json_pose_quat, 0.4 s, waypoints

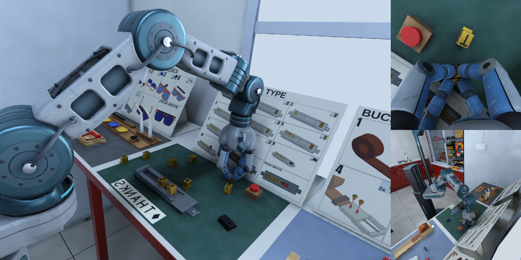R 457 -506 27, 0 0 -100, 77 63 0, 11, tips 0 -15 157, 17 0 157, 0 16 157, -17 0 157. Base. Camera -135 -365 401, 93 -3 -38, 0 -100 7
{"arm": {"position": [0.457, -0.506, 0.027], "rotation": [0.000, 0.428, 0.904, 0.000], "gripper": 0.011, "thumb": [0.000, -0.015, 0.157], "index": [0.017, 0.000, 0.157], "middle": [0.000, 0.016, 0.157], "ring": [-0.017, 0.000, 0.157]}, "base": [0.000, 0.000, 0.000]}

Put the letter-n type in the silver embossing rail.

{"arm": {"position": [0.455, -0.504, 0.043], "gripper": 0.000, "thumb": [0.000, -0.006, 0.153], "index": [0.004, 0.000, 0.151], "middle": [0.000, 0.004, 0.151], "ring": [-0.004, 0.000, 0.151]}}
